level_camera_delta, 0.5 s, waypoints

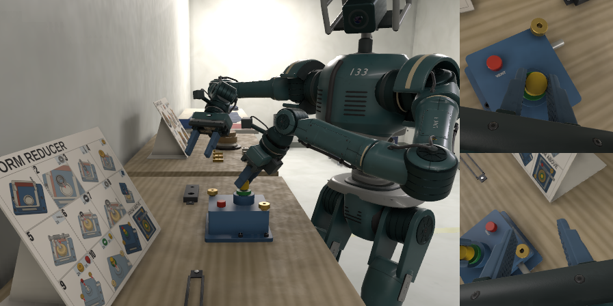R -84 205 1044, -32 71 -62, -88 0 47, 51. L 37 266 965, -50 78 39, 61 -1 79, 25. Base. Camera 392, 0 20 98, 100 -1 0

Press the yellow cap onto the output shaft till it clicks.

R500500500 L500500500500500500514 B500500500
